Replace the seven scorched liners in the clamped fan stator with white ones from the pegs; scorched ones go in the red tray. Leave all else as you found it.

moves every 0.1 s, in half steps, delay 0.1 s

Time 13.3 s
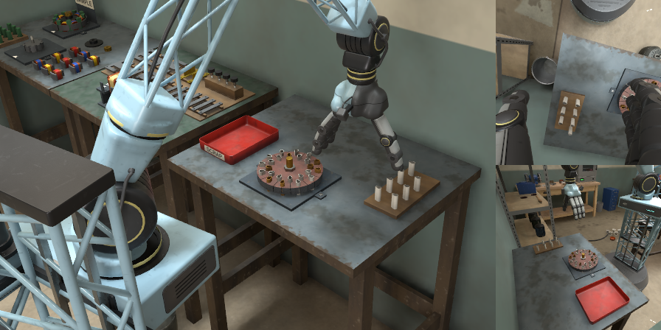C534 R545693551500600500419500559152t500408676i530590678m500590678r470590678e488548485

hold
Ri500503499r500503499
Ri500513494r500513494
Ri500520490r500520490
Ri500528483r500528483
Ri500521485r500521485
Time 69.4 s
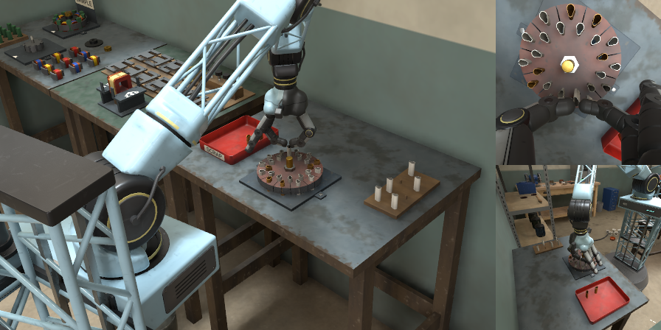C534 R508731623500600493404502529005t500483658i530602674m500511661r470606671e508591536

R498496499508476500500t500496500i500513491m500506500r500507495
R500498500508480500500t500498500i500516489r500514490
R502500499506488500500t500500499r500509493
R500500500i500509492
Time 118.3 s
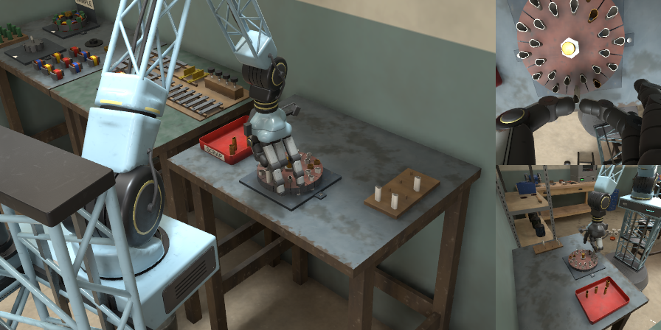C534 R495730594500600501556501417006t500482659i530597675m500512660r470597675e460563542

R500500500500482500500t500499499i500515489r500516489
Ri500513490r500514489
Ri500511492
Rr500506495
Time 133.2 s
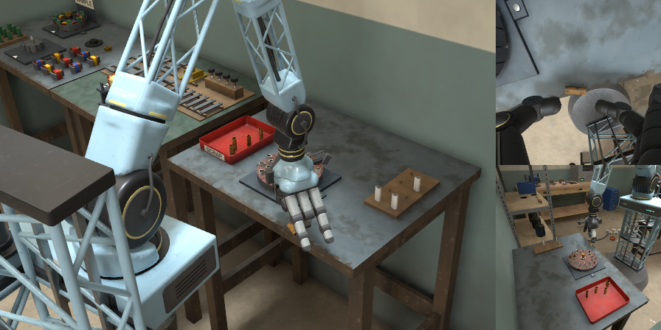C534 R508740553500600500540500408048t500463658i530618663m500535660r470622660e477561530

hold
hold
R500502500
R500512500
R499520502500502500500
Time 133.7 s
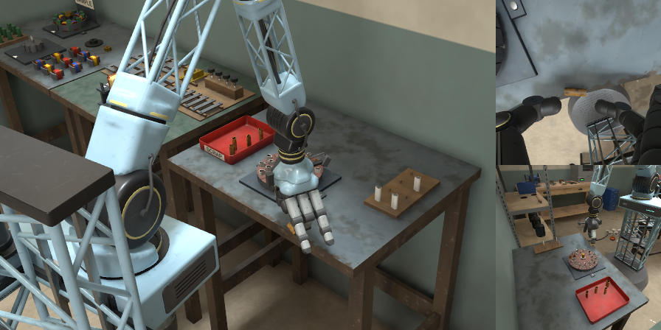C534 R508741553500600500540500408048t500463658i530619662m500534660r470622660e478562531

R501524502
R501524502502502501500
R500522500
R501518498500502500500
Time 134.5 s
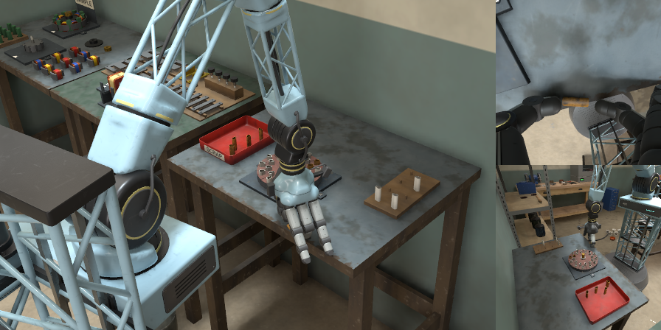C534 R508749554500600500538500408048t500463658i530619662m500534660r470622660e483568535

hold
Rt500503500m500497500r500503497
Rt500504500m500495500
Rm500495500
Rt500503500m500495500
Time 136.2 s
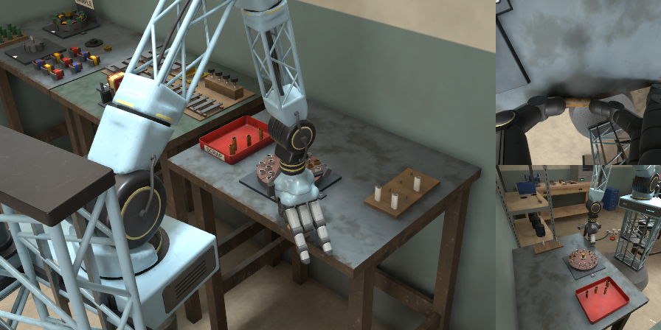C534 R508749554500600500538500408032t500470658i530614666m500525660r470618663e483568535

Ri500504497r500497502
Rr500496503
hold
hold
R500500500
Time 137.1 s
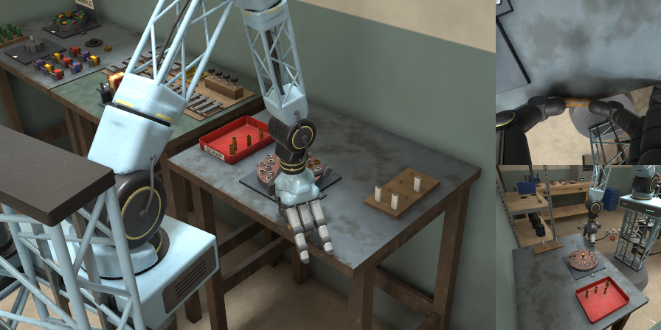C534 R508748554500600500538500408032t500470658i530616664m500525660r470613666e483567534

R514496508t500506498i500499501m500492497r500496502
R516494509i500498501r500495503
R513494506t500507498m500490496r500494504
R509496505i500499500r500494504
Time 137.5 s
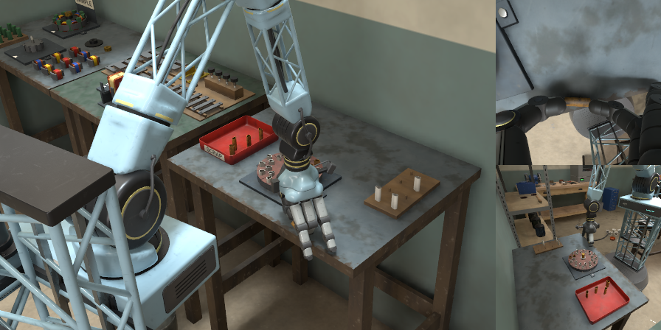C534 R511747555500600500538500408032t500470658i530613667m500525660r470609669e483567535

R506498502t500508497i500501499m500488495r500494503
Ri500502499r500495503
Ri500503498m500487494r500495503
Ri500502498r500495503
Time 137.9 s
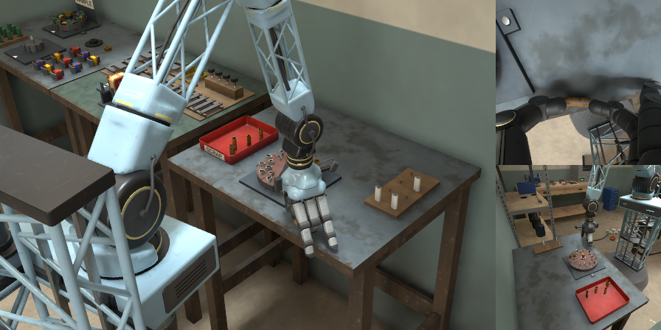C534 R512747556500600500538500408031t500470658i530607671m500525660r470602673e483567534

hold
R500494500
R500484500
R500466500e485476479
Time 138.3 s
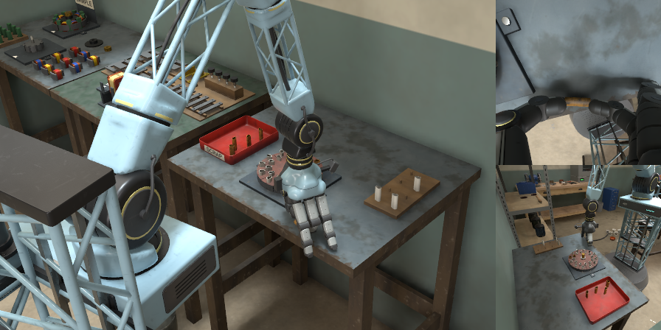C534 R512746556500600500538500408031t500470658i530603673m500525660r470597676e483567534

R500446500
R499430502
R496422505500496500500
R489432524498488499500
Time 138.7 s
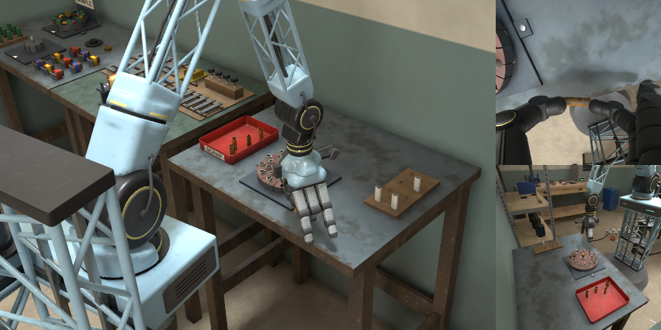C534 R512736556500600500538500408031t500470658i530603674m500525660r470597676e476559528

R481452551498476499500
R469476583496460499500
R462492608495448496500
R456498620495444496500
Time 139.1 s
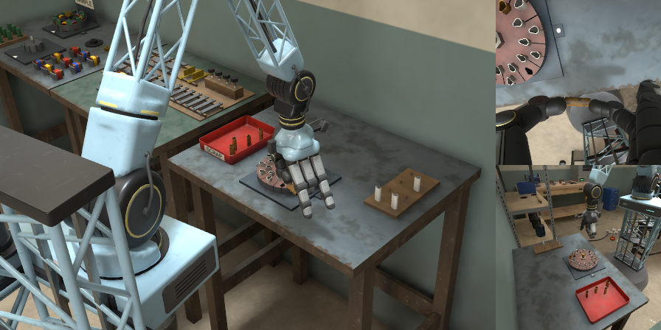C534 R509725566501600499554499416031t500470658i530603674m500525660r470597676e466554527

R452500626497442497500
R452500626499440498500
R453500624499440496500
R453500624499440496500e485532544
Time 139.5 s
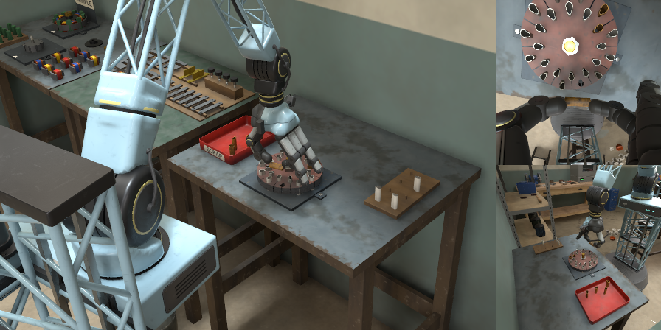C534 R499724593504600497585495447031t500470658i530603674m500525660r470597676e460560539

R453500624499440496500e489534543
R453500624502442494500e489536545
R453500624502442494500
R453498624502440494500
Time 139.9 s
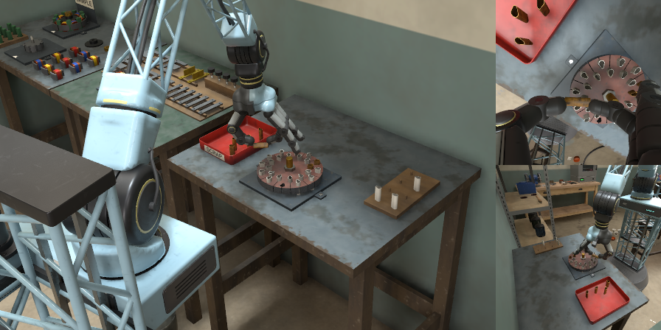C534 R489724620509600498599491489031t500470658i530603674m500525660r470597676e457568549

R453500622503440497500
R453500622503442497500
R455498622504442495500
R458504615506444495500
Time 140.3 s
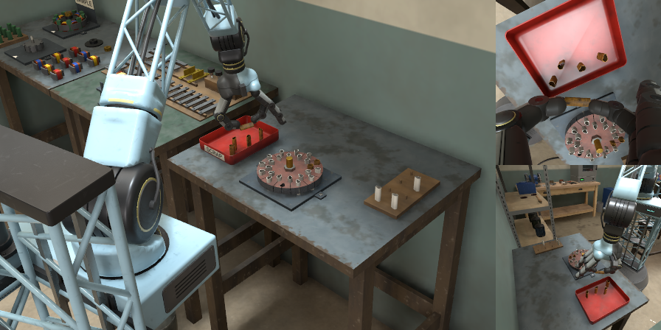C534 R479724647511599503594488533031t500470658i530603674m500525660r470597676e455579559

R465514598505452497500
R475532570504466499500
R486554542504480499500
R494566519502490499500
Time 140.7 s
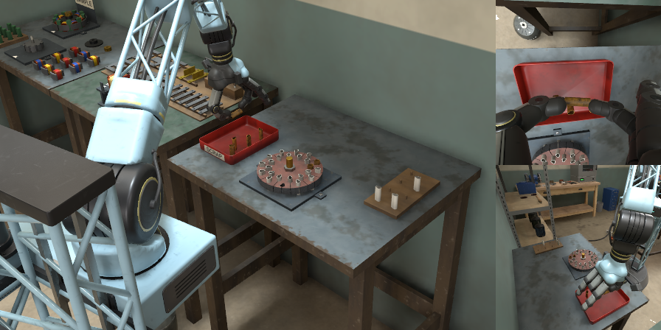C534 R471728668511599509576485564031t500470658i530603674m500525660r470597676e455591568

R500566506
R502556499
R501544498
R501532498t500509496i500505497m500488495r500499500
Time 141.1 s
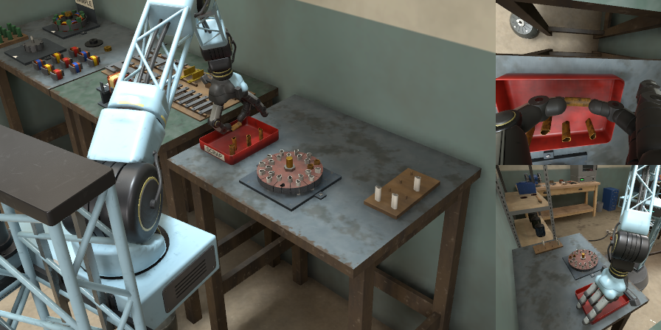C534 R471741671512599510573485567031t500470658i530603674m500525660r470597676e455600574

R500520500
R501510498
Rr500499500e509502498
hold
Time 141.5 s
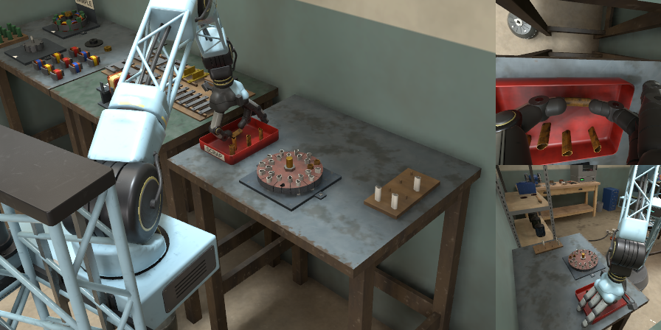C534 R471746671512599510573484567031t500471658i530606671m500525660r470596676e455603575

hold
hold
R500500500t500504498m500493498
R500502500t500499500m500499500
Rm500501500
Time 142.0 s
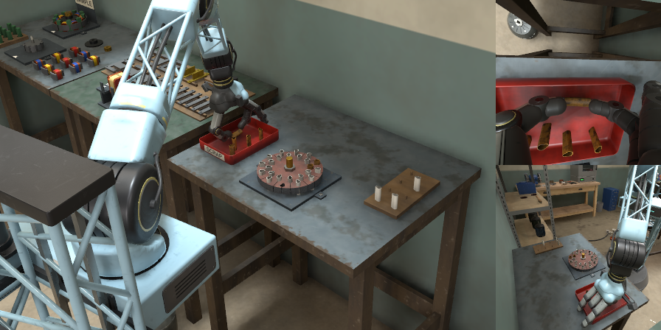C534 R471746671512599510573484567031t500471658i530607671m500525661r470595676e456603575

hold
Rt500498500m500502500
Rm500502500
Rt500495500i500501499m500506500r500502499
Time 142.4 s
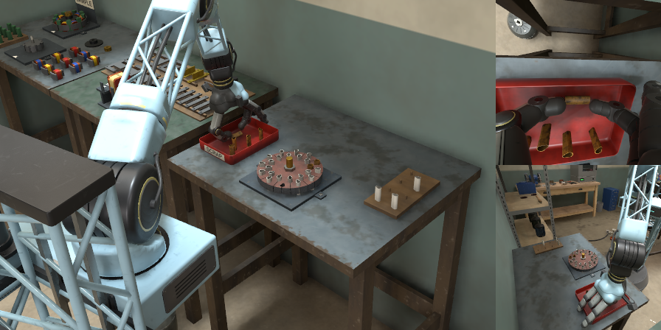C534 R471746671512599510573484567034t500469658i530607671m500527661r470595676e456603575

Rt500494500i500508494m500508500r500514492
R500494500i500511492r500520489
R500486500t500497500i500511492m500503499r500520488
R501470498i500514489r500516489
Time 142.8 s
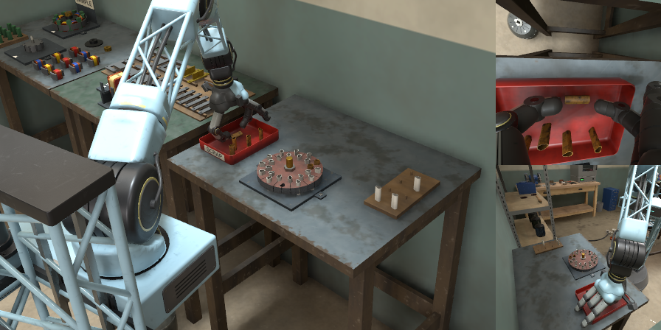C534 R471746671512599510573484567046t500464658i530613667m500534661r470611668e456603575

R501454498r500510492
R500444500r500506495
R500448500i500503497r500503497
R501470498r500502498
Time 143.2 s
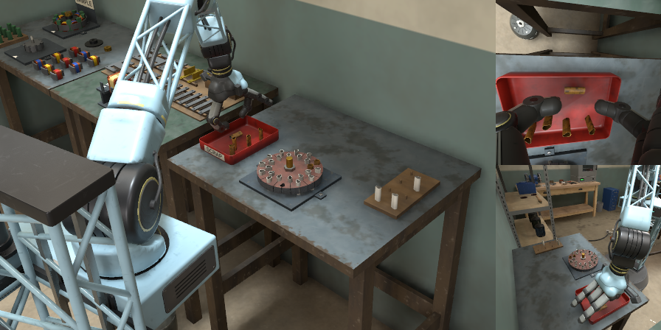C534 R471736671512599511573484567047t500464658i530623658m500534660r470623658e456598572

R501490498
R500500500
hold
R502498499t500501500m500498500
R513490491500502500500t500504500m500495500
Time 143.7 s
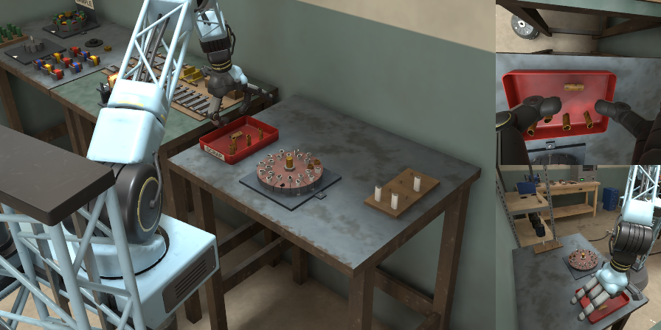C534 R471733671512599510573484567047t500464658i530624657m500534660r470624657e456595571

R528480481t500508500
R555470462499504502500t500509500m500495500
R579470446499506504500t500506500m500495500
R597480433497508503500t500504500m500495500
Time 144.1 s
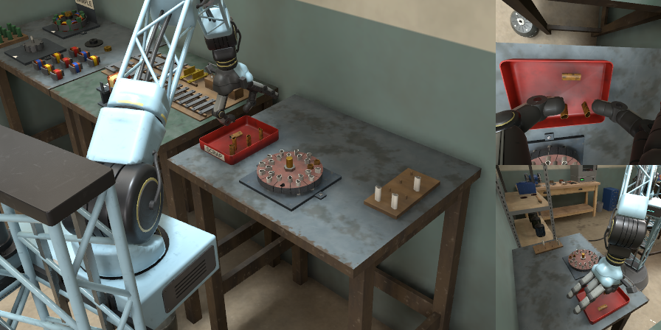C534 R477730666512599510574485565036t500470658i530624657m500529660r470625657e459591567

R605494427497510503500t500498500m500499500
R608500425497510503500t500501498i500497503m500496498r500497503e569482458
R608500425496510505500t500501499i500501500m500499500r500501500
R608500425497510503500t500501499i500499500m500498499r500499500
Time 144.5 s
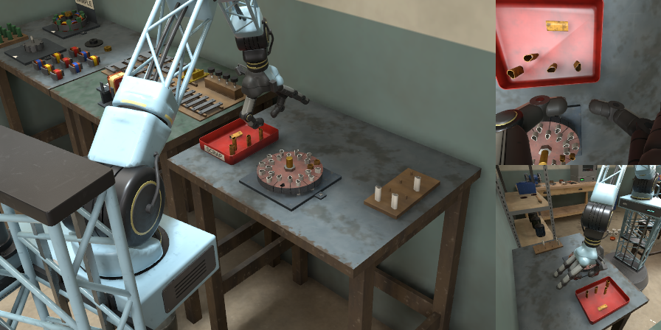C534 R498727651510599508579487561030t500472658i530624657m500525659r470624657e472585558

R608500425497508503500t500503499i500497502m500494498r500497502
R608500425497508503500t500500501i500501499m500500501r500501499
R610500424497510503500t500503500i500503497m500497500r500503497
R608500425497510503500t500500501m500503502
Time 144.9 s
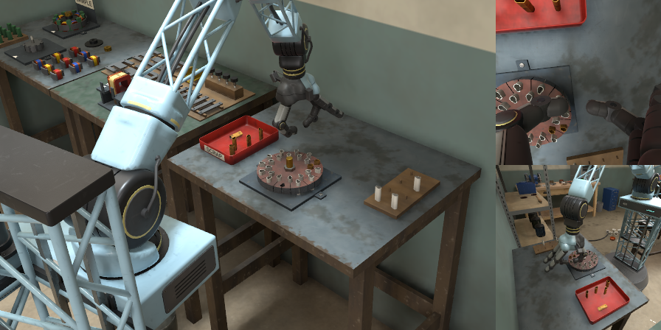C534 R521727635507600506583491555024t500474657i530618663m500521658r470618662e485582549

R605500427497508503500i500505496r500505496
R608500425497508503500i500503497e562506454
R608500425497510503500e562510452
R608500425497510503500i500505496r500504496
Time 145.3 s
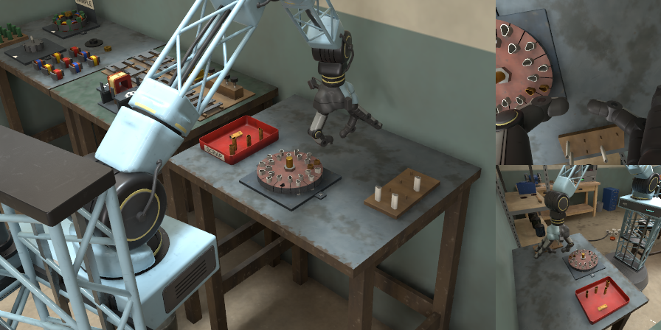C534 R544727619505600503586494550026t500474658i530620661m500523660r470621660e497583539

R608500425499510504500i500505496
R608500425499510504500r500503497
R608500425497508503500i500504496r500504496
R603502428497508503500i500502498
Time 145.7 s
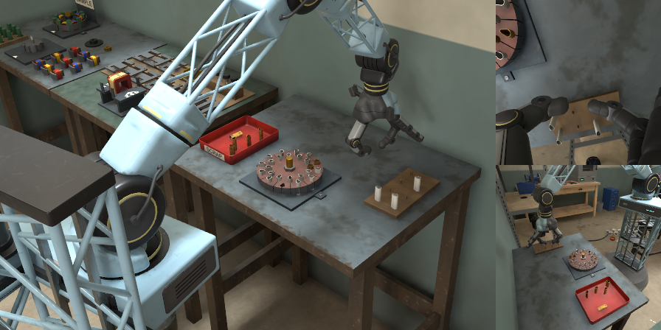C534 R567727602502600502590497543026t500474658i530623659m500524660r470621660e510586529

R595504434499508502500
R574512449499506502500
R550522465499504502500r500505496
R525522485
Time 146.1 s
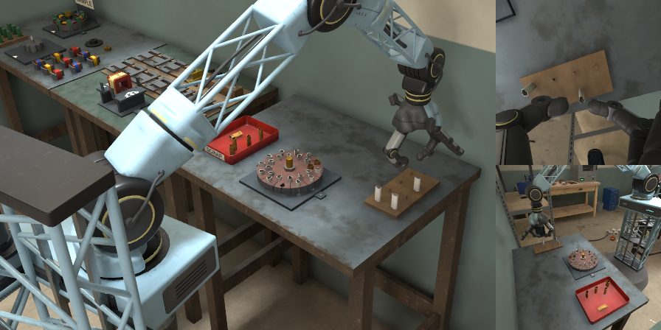C534 R587729588500600501592500539026t500474658i530624657m500524660r470622660e520592522

R508514494499502498500r500503497
hold
Rr500499500
hold
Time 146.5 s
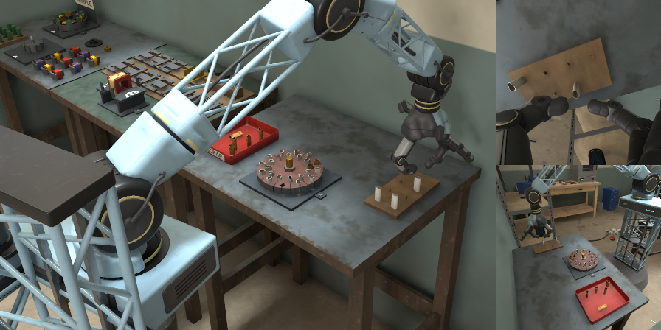C534 R590732586500600500593500537026t500474658i530624657m500524660r470625656e522595522

R500500500
R500502500t500502500m500498500r500501500
R500510500t500505500m500495500
R500520500
